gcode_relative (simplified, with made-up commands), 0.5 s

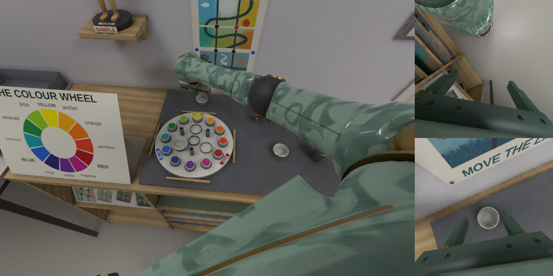R 654 -317 885, 32 -34 -88, -73 -68 0, 70. L 223 275 705, 10 -2 -99, -16 99 -4, 110. Base. Head -30 55. Camera 108 -36 1428, 50 -29 -82, -50 -87 0

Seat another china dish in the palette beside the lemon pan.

T1 G91 G1 X-2.2 Y-3.7 Z-4.0 A0.4 B-0.2 C0.0 S69.8
